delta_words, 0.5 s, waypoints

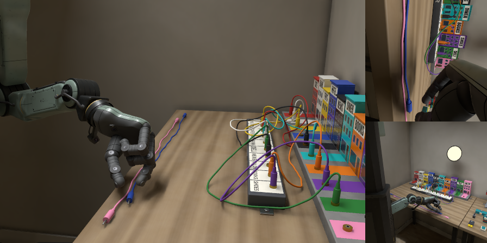R -103 289 603, 5 53 -85, 100 -7 2, 9, tips 19 37 149, 21 76 150, 8 52 89, -13 48 79. Base. Camera 330, 0 28 96, 100 1 0

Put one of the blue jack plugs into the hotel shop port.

R right 13 down 21 away 1 cw 1 open 1t500500500i500500500m500500500r500500499 B500500500
